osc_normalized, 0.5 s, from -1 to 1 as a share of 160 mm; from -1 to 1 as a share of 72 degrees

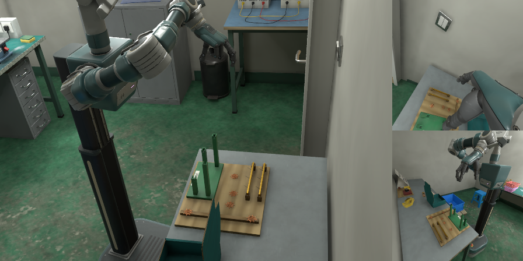R 424 156 1279, -1 1 -100, 100 -1 -1, 96, tips 15 -11 123, 23 102 125, 6 105 125, -10 40 67, -22 39 60. Base. Camera 956 -1072 1938, -38 72 -58, 91 40 -10

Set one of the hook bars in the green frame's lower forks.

[-0.079, -0.305, -0.443, 0.222, 0.400, -0.352, -0.10, 0.000, 0.130, 0.003, 0.004, -0.113, 0.001, 0.000, -0.124, 0.000, 0.000, 0.000, 0.000, 0.000, 0.000, 0.000, 0.000, 0.000, 0.000]
